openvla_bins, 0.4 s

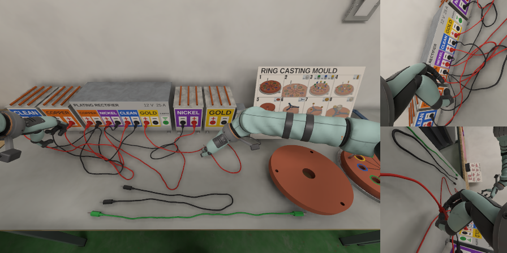R 64 93 548, -25 35 90, -83 40 -39, 1, tips 15 30 90, 16 48 92, 5 39 52. L -411 38 446, -27 59 76, -37 67 -65, 9, tips 15 -24 91, 15 -55 91, 6 -37 62. Base. Head 0 34. Camera 507, 0 -70 -72

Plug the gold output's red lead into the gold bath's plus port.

149 104 147 124 188 186 0 128 127 128 128 128 128 128 127 129 128 128 128 128 128 128 28 128 128 128 128 128 128 128 128 128 128 128 128 128 128
